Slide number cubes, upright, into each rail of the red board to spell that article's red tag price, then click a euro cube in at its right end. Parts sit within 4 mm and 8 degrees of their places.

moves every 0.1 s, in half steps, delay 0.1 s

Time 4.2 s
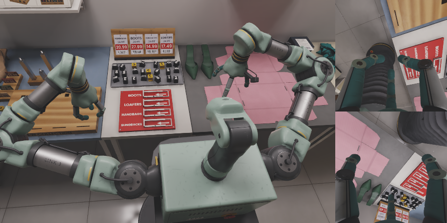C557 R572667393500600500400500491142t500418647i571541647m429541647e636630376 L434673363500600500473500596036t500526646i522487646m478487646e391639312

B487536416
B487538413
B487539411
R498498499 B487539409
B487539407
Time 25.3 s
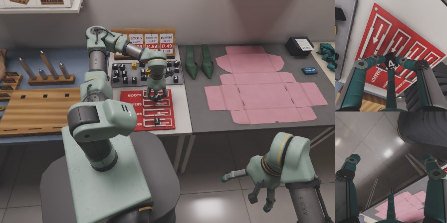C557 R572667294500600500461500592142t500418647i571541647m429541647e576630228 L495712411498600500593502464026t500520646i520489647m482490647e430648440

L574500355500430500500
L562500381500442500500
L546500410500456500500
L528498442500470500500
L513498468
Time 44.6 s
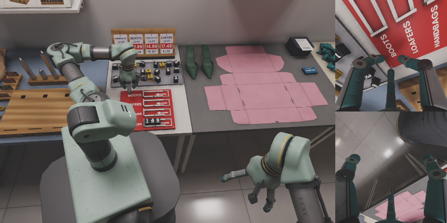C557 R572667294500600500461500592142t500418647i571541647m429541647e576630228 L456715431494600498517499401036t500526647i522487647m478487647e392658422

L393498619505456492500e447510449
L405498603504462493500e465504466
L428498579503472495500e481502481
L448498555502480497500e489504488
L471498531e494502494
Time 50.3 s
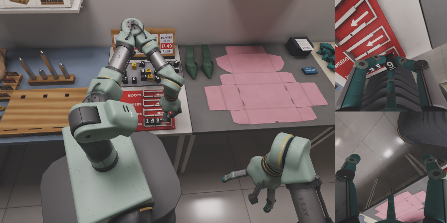C557 R572667294500600500461500592142t500418647i571541647m429541647e576630228 L510712385497600500600503508025t500518646i519489646m482489646e468637437

L499498497t500498499
hold
hold
L500514500501498498500
L500528500502498497500
L500540500
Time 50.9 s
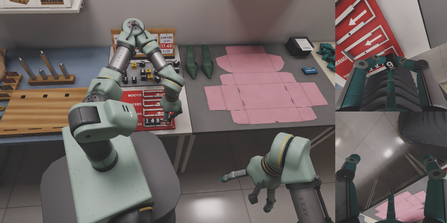C557 R572667294500600500461500592142t500418647i571541647m429541647e576630228 L510712384497600500600503509025t500518646i519489646m482489646e469637437

L498538499
L497528498
L496516500
L496510500
L497510501
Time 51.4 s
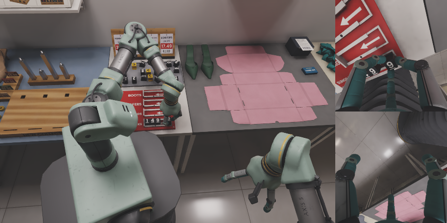C557 R572667294500600500461500592142t500418647i571541647m429541647e576630228 L510719384498600500600502509025t500518646i519489646m482489646e470641438

L498508499
hold
hold
hold
hold
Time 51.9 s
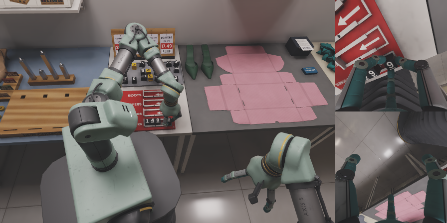C557 R572667294500600500461500592142t500418647i571541647m429541647e576630228 L510721385498600500600502509026t500519646i519489646m481489647e470642438

hold
L498500499
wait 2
Lt500499500i491502497m508502497
Li497501499m503501499
Lt500501500i501500500m499500500
Lt500502500i502499500m498499500
Lt500504500i503498500m497498500
Lt500504500
Lm498498500
Lt500503500m499499500
L498498499501500503500
L498498499499500513500t500502500
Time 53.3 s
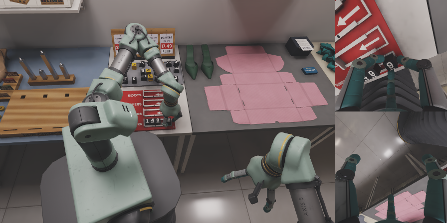C557 R572667294500600500461500592142t500418647i571541647m429541647e576630228 L510721385498600500600502509035t500523646i523487647m478487647e470642438

L497500498497502524500
L491500496497502524500
L482500495
L470498495
L460498496
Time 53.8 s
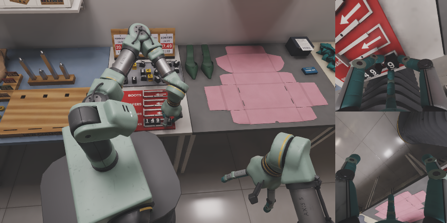C557 R572667294500600500461500592142t500418647i571541647m429541647e576630228 L509721384487599499599513509036t500525646i523487647m478487647e474642437

L457498496
L462500497
L473500497
hold
L492498497
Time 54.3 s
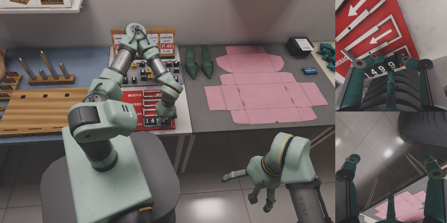C557 R572667294500600500461500592142t500418647i571541647m429541647e576630228 L502722384487599499599513508036t500525646i523487647m478487647e469643438

Lt500500501
hold
hold
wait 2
L503488499t500498499
L504478500
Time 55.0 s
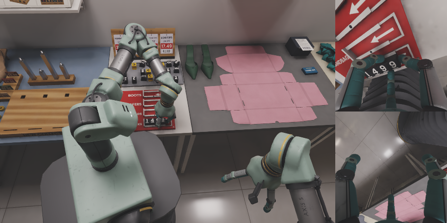C557 R572667294500600500461500592142t500418647i571541647m429541647e576630228 L501722384487599499599513508037t500527647i523487647m478487647e469643438

L507462500
L506454502
L507458514e486472500
L509472534e475478503
L514486566499500497500t500501500
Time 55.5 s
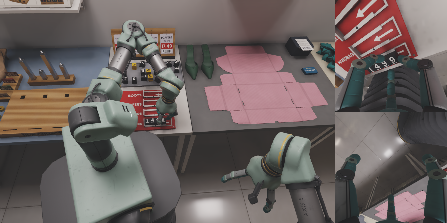C557 R572667294500600500461500592142t500418647i571541647m429541647e576630228 L503715385487599499599513508036t500525646i523487647m478487647e468639438

L522496595500498496500
L528500623502498494500
L533500640503498492500
L536500651503500492500
L536500654501500491500
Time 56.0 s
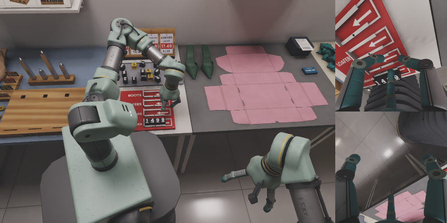C557 R572667294500600500461500592142t500418647i571541647m429541647e576630228 L508715405490599499599511509037t500526647i523487647m478487647e456638440

L537500657501500491500
L535500656502498489500
L537500657504498491500
L536500651504498491500e517500499
L533500640503500492500
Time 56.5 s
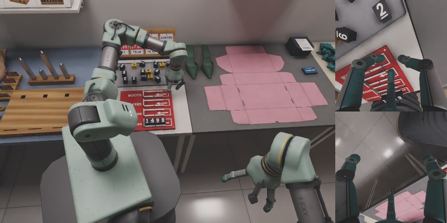C557 R572667294500600500461500592142t500418647i571541647m429541647e576630228 L515715435495600499599505510037t500526647i523487647m478487647e449641441

L530498624503500492500
L522498595
L514498566503500495500
L508496536
L504496517
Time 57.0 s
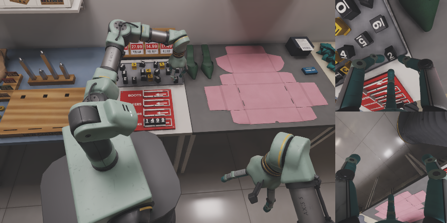C557 R572667294500600500461500592142t500418647i571541647m429541647e576630228 L520716456499600499599501511037t500526647i523487647m478487647e453641440

hold
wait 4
L498496496
L499496494
hold
hold
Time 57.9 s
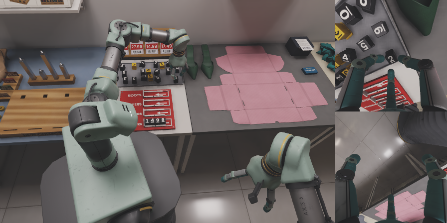C557 R572667294500600500461500592142t500418647i571541647m429541647e576630228 L521716457500600500599500511037t500526647i523487647m478487647e454641440

hold
L498512496500502500500
L498528496
L496538495
L498534496498502499500
L498522496
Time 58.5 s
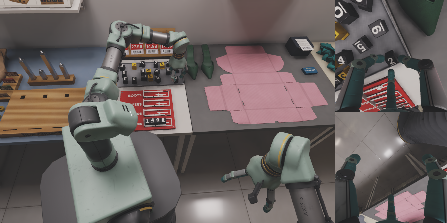C557 R572667294500600500461500592142t500418647i571541647m429541647e576630228 L521720457500600500600500510037t500526647i523487647m478487647e454642440

hold
L498502499500500500500
hold
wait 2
Lt500496500i496502500m504502500
Lt500495500m504503500
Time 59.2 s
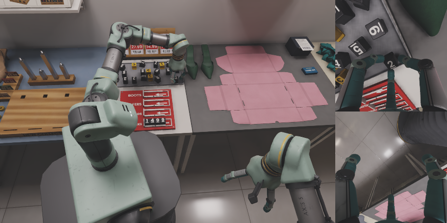C557 R572667294500600500461500592142t500418647i571541647m429541647e576630228 L521722457500600499600500509037t500526647i523487647m478487647e454644441

Lt500495500i496502500m504503500
Lt500495500i495503500m504503500
Lt500495500i499500500m500500499
Lt500497499i496502498m505502498
L498496496t500495497i491505495m509505495
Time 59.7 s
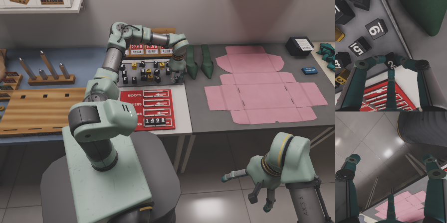C557 R572667294500600500461500592142t500418647i571541647m429541647e576630228 L521722457500600499600500509028t500521647i520489647m480489647e454644441

Lt500496497i490505495m511506495
L498492496m510505496
L499470497m509504497
L499446494i491503497m509503497
L495436478
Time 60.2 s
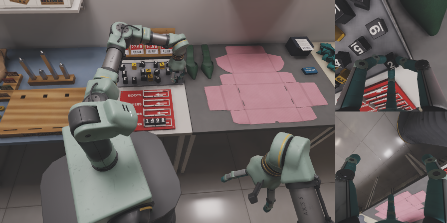C557 R572667294500600500461500592142t500418647i571541647m429541647e576630228 L520722457500600499600500509026t500520646i519490646m481490646e454643441

L490440456
L481456419
L475470387501500503500
L469484356e474490500
L464494334
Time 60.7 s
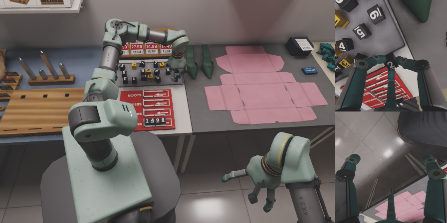C557 R572667294500600500461500592142t500418647i571541647m429541647e576630228 L519712448500600500600500509026t500519646i519490646m481490646e449640440

L460498322501502503500
L459500319
L462500333498502503500i490502496m510503496
L466500352498500503500
L474500386
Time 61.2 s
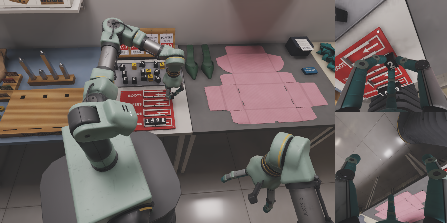C557 R572667294500600500461500592142t500418647i571541647m429541647e576630228 L512712416498600501600502508026t500519646i519490646m481490646e448639440

L481500419
L488498452
hold
hold
L498498496
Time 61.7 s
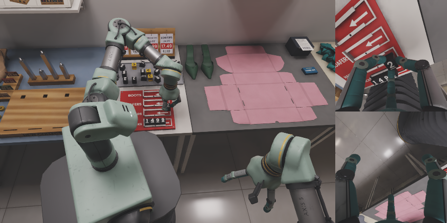C557 R572667294500600500461500592142t500418647i571541647m429541647e576630228 L509712400497600500600503509026t500519646i519490646m481490646e454639440

hold
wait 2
L498512499499504502500
L498528499499506502500e516506498
L498538499
L498538499t500497499m510502496
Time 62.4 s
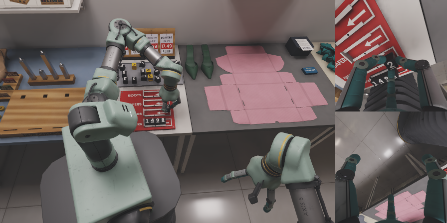C557 R572667294500600500461500592142t500418647i571541647m429541647e576630228 L509715400496600499600504507026t500519646i519490646m481490646e455639440

L497526498500502500500
L497516498
L497510498
L497512498t500498499
hold
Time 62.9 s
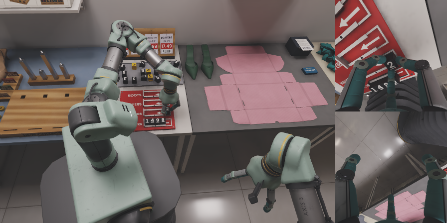C557 R572667294500600500461500592142t500418647i571541647m429541647e576630228 L508720400496600499600504506026t500519646i519490646m481489646e456641440

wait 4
Li489502496
L500500500
hold
hold
Lt500498500
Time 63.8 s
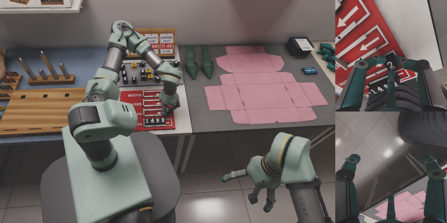C557 R572667294500600500461500592142t500418647i571541647m429541647e576630228 L508721400496600499600504506026t500519645i519489646m481489646e456642440

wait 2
Lt500499499i495501498m505501498
Lt500500499i500501500m501500500
Lt500502500i501499500m499499500
Lt500503500i502499500m498499500
Lt500503500i502498500m498498500
hold
Lm499499500
Lt500502501
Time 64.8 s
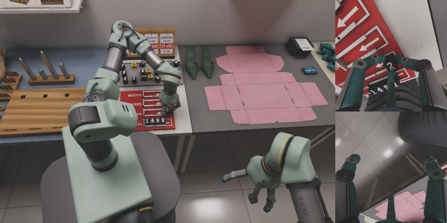C557 R572667294500600500461500592142t500418647i571541647m429541647e576630228 L508721400496600499600504506033t500523645i521487647m478487646e456642440

L498498499500498504500t500502501i501500500
L501498498500496514500t500502501
L494498498500494519500t500502500
L479498496501494517500
L458498495t500501500
L436498492
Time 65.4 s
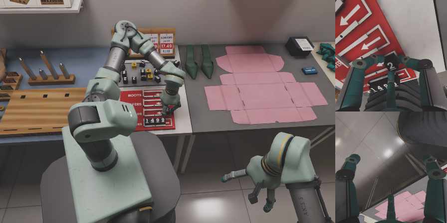C557 R572667294500600500461500592142t500418647i571541647m429541647e576630228 L508721400489599499599511508035t500526646i522487647m478487646e460641440

L426498493499500502500
L426498493
L442500494
hold
L483498496
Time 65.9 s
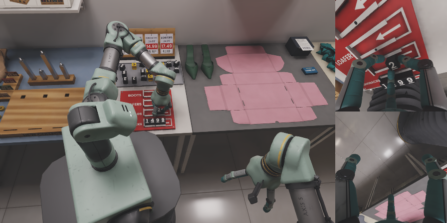C557 R572667294500600500461500592142t500418647i571541647m429541647e576630228 L496721399487599499599513509036t500526646i522487647m478487646e450643441

hold
hold
hold
hold
L501488498502500501500
L506478499
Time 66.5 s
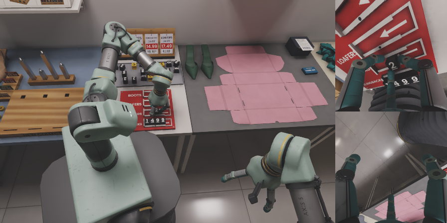C557 R572667294500600500461500592142t500418647i571541647m429541647e576630228 L493722399487599498599514508036t500526646i522487647m478487646e448643441

L507462500
L508454503
L506460516500498500500
L508472536501494498500e479488499
L512486570502488497500e462496500
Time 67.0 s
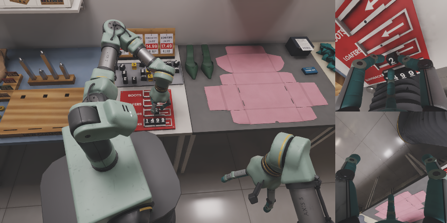C557 R572667294500600500461500592142t500418647i571541647m429541647e576630228 L495715400486599499599514509036t500526646i522487647m478487646e448641441

L517494599503484495500
L522498628503480495500
L526500648503478495500
L527500658504476493500
L528500663504474493500
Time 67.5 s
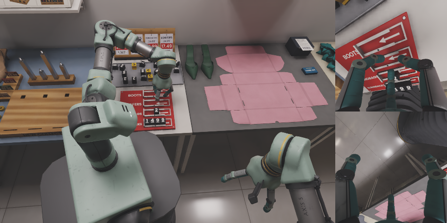C557 R572667294500600500461500592142t500418647i571541647m429541647e576630228 L499715421489599499597511520036t500526646i522487647m478487646e439642440

L527500665505474492500
L529498666505474492500
L530498664504474491500
L530498664503474492500
L530500664503474492500
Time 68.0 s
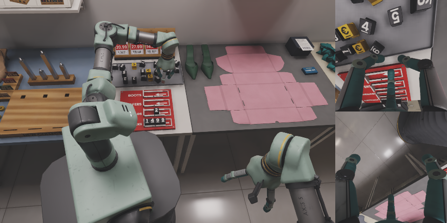C557 R572667294500600500461500592142t500418647i571541647m429541647e576630228 L505715453494600499593506537036t500526646i522487647m478487646e439643440

L529500661504474493500
L526498648504476493500
L524498629504480493500
L517496599503484495500
L512496570503488495500
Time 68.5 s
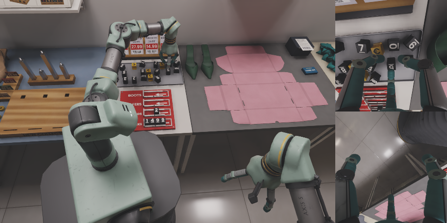C557 R572667294500600500461500592142t500418647i571541647m429541647e576630228 L509716480498600499586502550036t500526646i522487647m478487646e453643441

L506496539
hold
hold
hold
hold
hold
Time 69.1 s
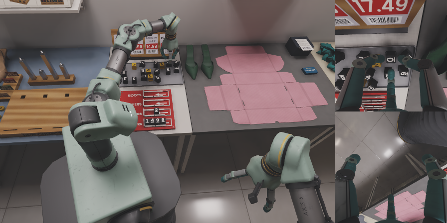C557 R572667294500600500461500592142t500418647i571541647m429541647e576630228 L511716490500600500584500555036t500526646i522487647m478487646e461645440

hold
L500496496
L499494494
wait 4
L498514496
L496530495500498500500
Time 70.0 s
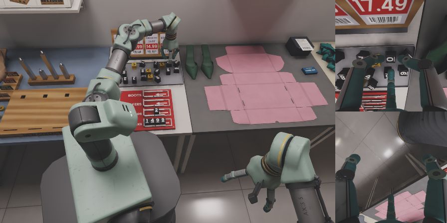C557 R572667294500600500461500592142t500418647i571541647m429541647e576630228 L511716489500600500584500555036t500526646i522487647m478487646e461645440

L496540495
L496536495
L498522496
hold
hold
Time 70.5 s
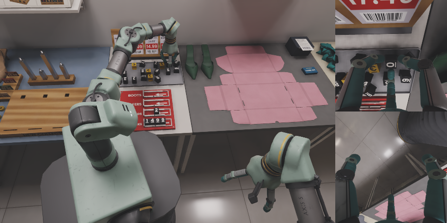C557 R572667294500600500461500592142t500418647i571541647m429541647e576630228 L511722489500600500583500556036t500526646i522487647m478487646e462648440

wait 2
Lt500496500i495502500m504502500
hold
Lt500496500i495502500m504502500
Lt500501500i500501500m504503500
Lt500501500m504503500
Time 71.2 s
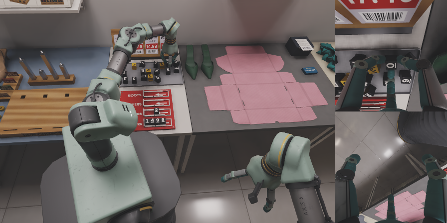C557 R572667294500600500461500592142t500418647i571541647m429541647e576630228 L511722489500600500583500556029t500523647i519488647m481489647e462649440

Lt500498499i497502498m501501499
Lt500493498i492504497m504502498
Li492504497m504502497
L499482497t500495499i494505498m505503498
L498456496
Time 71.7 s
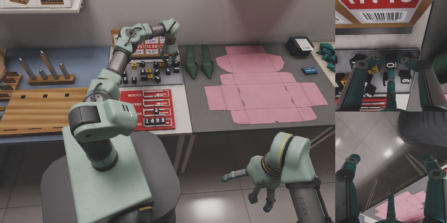C557 R572667294500600500461500592142t500418647i571541647m429541647e576630228 L511722489500600500583500556026t500522646i518488646m483490646e462649440

L499438487502504501500
L498434470502512501500t500495498m504502498
L496448443500526500500
L495462411500542500500
L493476381498558499500
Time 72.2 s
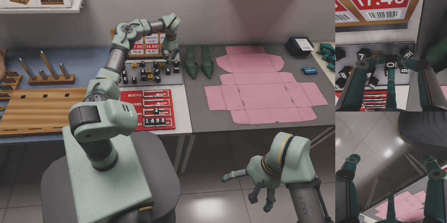C557 R572667294500600500461500592142t500418647i571541647m429541647e576630228 L511714486500600500586500552026t500522647i518489647m484491646e458644440

L492488357500570500500
L492494343501578498500
L492498335501580498500
L494498332499582497500
L494498332498582499500t500494497i493506496m505502498
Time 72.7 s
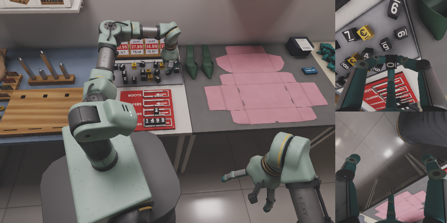C557 R572667294500600500461500592142t500418647i571541647m429541647e576630228 L510712461500600501599499510026t500522647i518489647m484491646e442642441

L492498331498582499500i492506496m506503498e491494499
L491498333500582500500i491506496e507490500
L491498333500582500500t500493498i492506496e522482500
L491500333500582500500
L491500340500578500500
